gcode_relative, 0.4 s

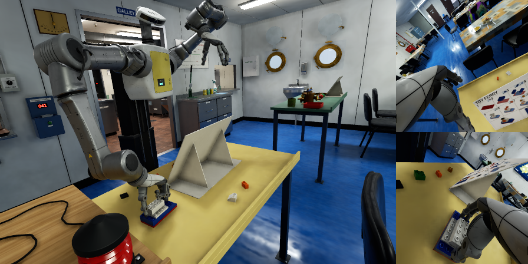R 314 -533 50, 2 -1 -100, 24 97 0, 79, tips 11 2 134, 25 97 136, 7 98 135, -11 45 67. L 432 -42 542, -9 5 -99, -97 21 10, 104, tips 9 10 133, 25 -112 135, 6 -113 135, -11 -113 131. Base. Camera 683 -1054 477, -32 91 -27, 95 31 -8

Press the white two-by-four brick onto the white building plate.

T1 G91 G1 X0.0 Y-0.4 Z17.3 A0.0 B0.0 C0.0 S78.5
T1 M100 (ring) 0.0 -0.3 1.2
